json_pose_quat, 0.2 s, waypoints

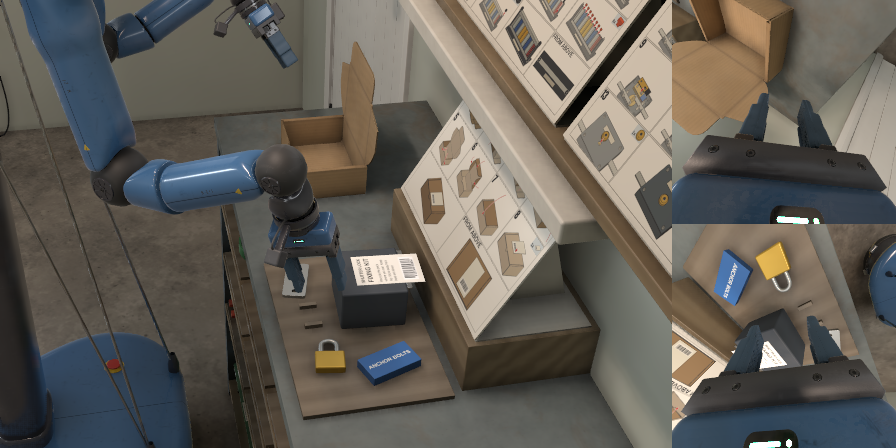R 441 -475 128, 28 1 -96, -88 40 -25, 60. L 523 232 156, 49 -43 -75, 1 87 -50, 40. Base. Camera 160 -1668 1124, 20 79 -59, 97 -22 3
{"right": {"position": [0.441, -0.475, 0.128], "rotation": [0.119, -0.541, 0.829, -0.074], "gripper": 0.060}, "left": {"position": [0.523, 0.232, 0.156], "rotation": [0.248, -0.063, 0.934, -0.249], "gripper": 0.040}, "base": [0.000, 0.000, 0.000]}

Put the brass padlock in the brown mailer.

{"right": {"position": [0.443, -0.532, 0.083], "rotation": [0.067, -0.626, 0.775, -0.053]}, "left": {"position": [0.523, 0.232, 0.155], "rotation": [0.247, -0.064, 0.934, -0.249]}, "base": [0.000, 0.000, 0.001]}
